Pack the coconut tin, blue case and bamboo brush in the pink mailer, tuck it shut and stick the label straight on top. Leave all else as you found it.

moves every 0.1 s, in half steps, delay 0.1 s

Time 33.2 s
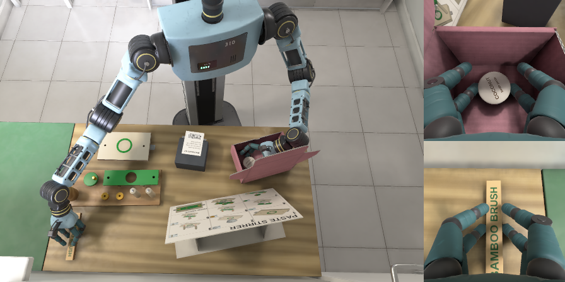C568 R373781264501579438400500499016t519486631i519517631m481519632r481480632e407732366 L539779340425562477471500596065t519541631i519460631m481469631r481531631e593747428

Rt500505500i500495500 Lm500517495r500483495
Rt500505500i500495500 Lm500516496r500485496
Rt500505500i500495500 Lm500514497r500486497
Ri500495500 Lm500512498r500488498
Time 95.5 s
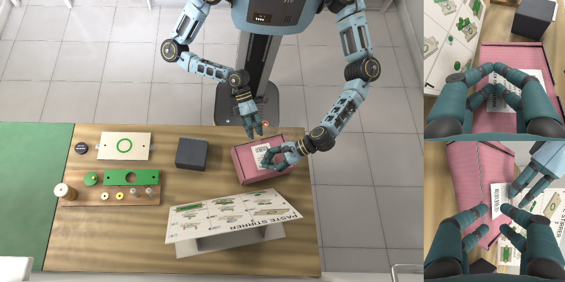C568 R543758363535555424511417446016t518484631i519516631m481516631r481483631e461738447 L554760332424561478472500596000t519505631i519492631m481493630r481506630e638717407

R451486501516468471500 L486488554
R456486500513474475500 L485500558
R469488498508482482500 L489514545
L493522527i500504498
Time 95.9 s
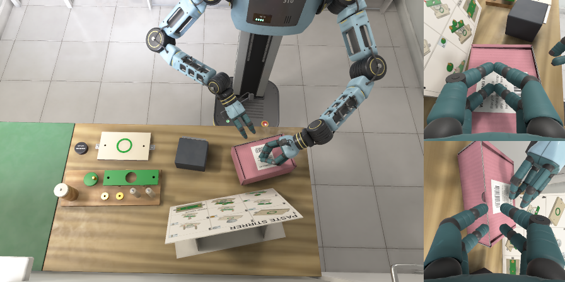C568 R536757363555554436510420440016t518484631i519516631m481516631r481483631e449727449 L552758338424562478472500596000t519505631i519492631m481493630r481506630e643716409

L498518512
L501510504t500498499
hold
hold
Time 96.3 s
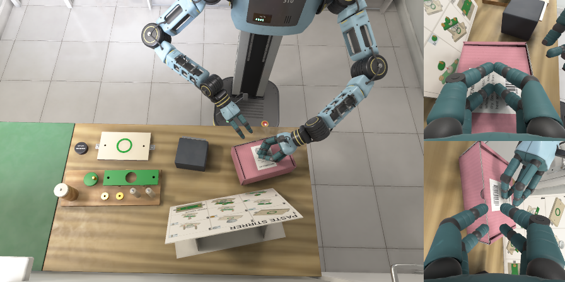C568 R534756363560553440509421439016t518484631i519516631m481516631r481483631e446723450 L551760341424561478472500596000t519505631i519492631m481493630r481506630e644717410

R500500500
Lr500496499
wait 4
R501500503
Lm500503499
hold
hold
R492494499506498496500t500494500i500507500m500507500r500494500 L501494503
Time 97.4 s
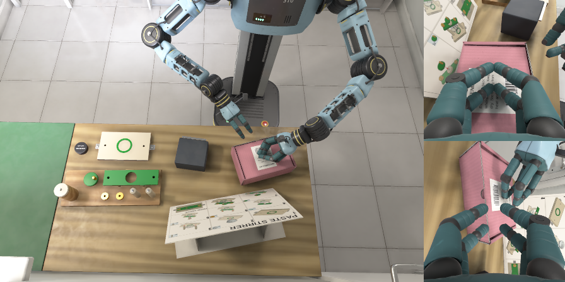C568 R534756363560553440509421439016t518484631i519516631m481516631r481483631e446723450 L551760341424561478472500596000t519505630i519492631m481493630r481506630e644717410

R480490498514494490500t500482500i500518500m500519500r500482500 L500486506t500498499
R461482496522490484500t500471500i500529500m500529500r500471500 L496480524
R449476494528488480500t500475500i500526500m500526500r500474500 L490480543
R443468494531486476500 L488492551
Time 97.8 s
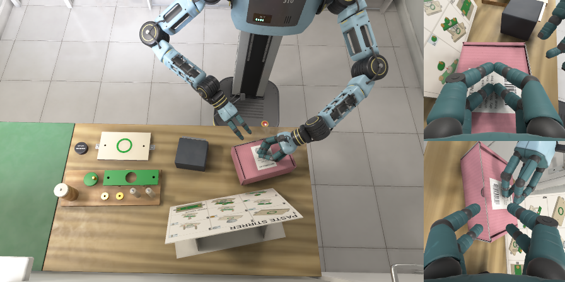C568 R532755363563554444507424435048t518467631i519531632m481531632r481469632e444720449 L551759342424562478472500596000t519505630i519492631m481493630r481506630e645717410

R441462493533486475500e487466496 L489506545i500503498
R444458492535486476500e494478492 L493518529
R446456491535488478500 L497522516t500499499
R452458493532490481500 L499518508i500503499
